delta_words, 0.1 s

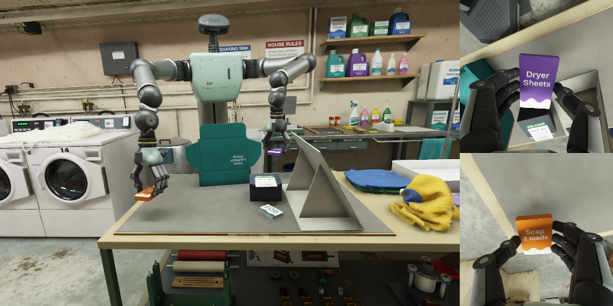R -290 298 731, -4 99 -15, 96 0 -27, 51, tips 0 -35 145, 23 33 146, 0 33 146, -23 33 147. L 210 252 1052, 0 100 0, 88 0 -48, 53, tips 0 36 145, 23 -34 147, 0 -34 146, -23 -34 146. Base. Camera 1222, -1 24 97, 100 4 0

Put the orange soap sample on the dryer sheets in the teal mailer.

R up 1 close 15t500510498i500494499m500494499r500494499 L left 59 away 1 ccw 11 close 15t500491498i500507499m500505499r500505499 B500500500
